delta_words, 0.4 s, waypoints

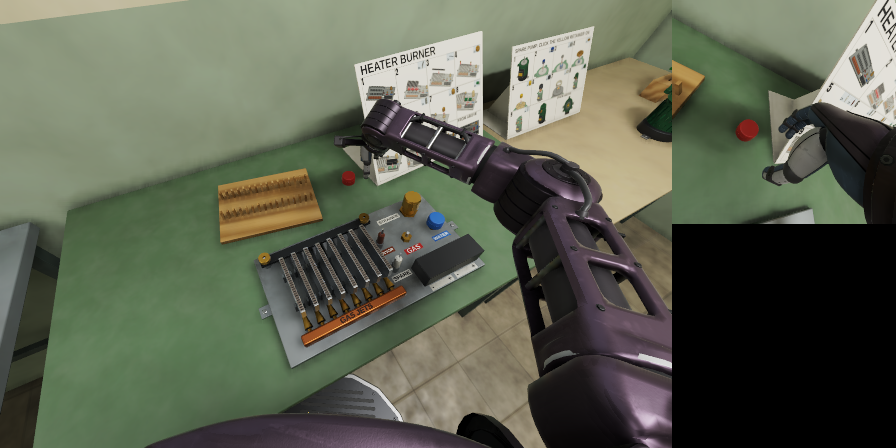R 75 443 507, -1 100 -2, 6 2 100, 50, tips 13 7 104, 20 70 105, 5 70 105, -8 33 55, -18 33 50. Base. Camera 533, 0 81 59, 100 0 0

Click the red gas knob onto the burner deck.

R left 41 down 27 away 34 tipaway 1 open 1t500500500i500500500m499500500r500500499l500500500 B500500500
